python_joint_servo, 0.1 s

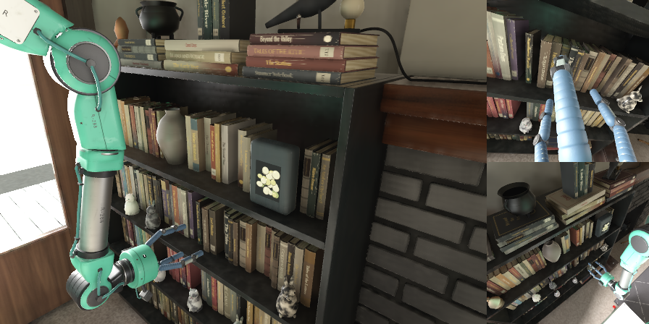R joints 11 40 77 76 -11 -94 -60, 652 -66 136, 99 0 -14, 12 -53 84, 100. Torso joints 242. Camera 162 -711 715, 71 61 -36, 65 -76 1
arm.servo_j([0.198, 0.694, 1.340, 1.329, -0.196, -1.646, -1.049])
arm.gripper.move(0.100)
torso.move(0.242)

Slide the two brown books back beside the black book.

arm.servo_j([0.318, 0.620, 1.345, 1.408, -0.317, -1.615, -1.048])
